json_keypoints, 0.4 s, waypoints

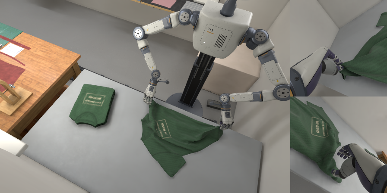R 438 -264 62, 14 1 -99, 98 12 14, 55, tips 15 12 124, 21 82 125, 4 81 125, -12 81 122, -27 83 109. L 429 298 107, 22 14 -97, -82 -50 -26, 0, tips 16 -37 125, 21 -51 126, 9 -51 126, -13 -47 122, -28 -49 109. Base. Camera 1159 -1 1299, -50 -22 -84, -45 89 4
{"right": {"points": [421.4, -266.2, 180.3, 401.6, -269.0, 56.2, 475.3, -259.9, 66.9], "thumb": [14.8, 11.5, 124.5], "index": [20.7, 81.6, 125.4], "middle": [4.4, 81.5, 125.4], "ring": [-12.2, 81.2, 121.7], "little": [-27.4, 83.1, 109.2]}, "left": {"points": [402.9, 281.3, 222.4, 421.0, 293.1, 104.0, 437.4, 303.2, 109.2], "thumb": [16.2, -37.3, 125.2], "index": [21.1, -51.4, 126.0], "middle": [8.5, -51.2, 125.9], "ring": [-12.6, -46.9, 121.5], "little": [-27.9, -49.2, 109.1]}, "base": [0.0, 0.0, 0.000]}

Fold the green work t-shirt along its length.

{"right": {"points": [419.3, -270.8, 179.7, 399.9, -273.6, 55.6, 473.0, -264.7, 66.2], "thumb": [14.7, 11.8, 124.5], "index": [20.8, 81.5, 125.5], "middle": [4.5, 81.2, 125.4], "ring": [-12.1, 81.9, 121.6], "little": [-27.1, 83.4, 109.1]}, "left": {"points": [402.8, 281.4, 222.6, 420.9, 293.1, 104.1, 437.4, 303.2, 109.3], "thumb": [21.2, -80.7, 100.4], "index": [18.5, -25.5, 113.3], "middle": [4.7, -37.9, 118.4], "ring": [-12.6, -46.9, 121.1]}, "base": [-0.1, 0.1, 0.001]}
